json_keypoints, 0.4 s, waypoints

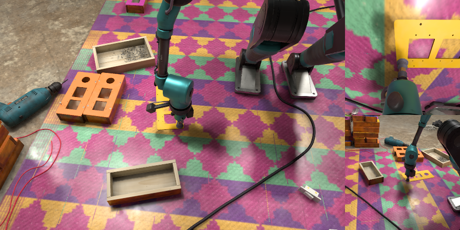R 264 -338 4, 1 0 -100, -92 -40 -1, 0. Camera 761 -303 723, -60 -7 -80, -11 99 -1
{"arm": {"points": [262.9, -338.6, 123.5, 272.7, -334.2, 3.6, 254.4, -342.3, 3.4]}}

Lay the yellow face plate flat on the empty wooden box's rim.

{"arm": {"points": [295.0, -340.0, 188.0, 302.7, -333.1, 68.0, 288.1, -346.8, 67.9]}}
